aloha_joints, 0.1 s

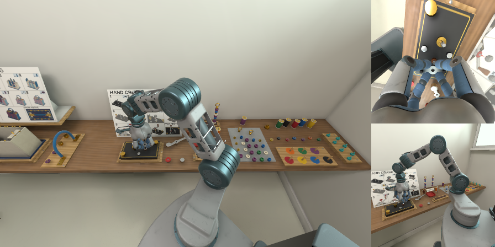R joints 72 -84 30 97 0 53 84, 516 -69 85, 0 0 -100, 31 -95 0, 19, tips 0 -19 156, 19 0 157, 0 19 157, -20 0 156. Torso joints 568. Base. Head -43 45. Camera 0 108 742, 52 -48 -71, -68 -73 0
[1.251, -1.466, 0.518, 1.695, -0.003, 0.925, 1.470, 0.12, 0.000, -0.019, 0.156, 0.019, 0.000, 0.157, 0.000, 0.019, 0.157, -0.020, 0.000, 0.156, 0.568, 0.000, 0.000, 0.000, -0.752, 0.785]

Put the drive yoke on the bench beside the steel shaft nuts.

[1.321, -1.511, 0.442, 1.789, -0.004, 0.907, 1.255, 0.03, 0.000, -0.007, 0.150, -0.002, 0.000, 0.145, 0.000, -0.003, 0.146, -0.001, 0.000, 0.146, 0.568, 0.000, 0.000, 0.000, -0.752, 0.785]
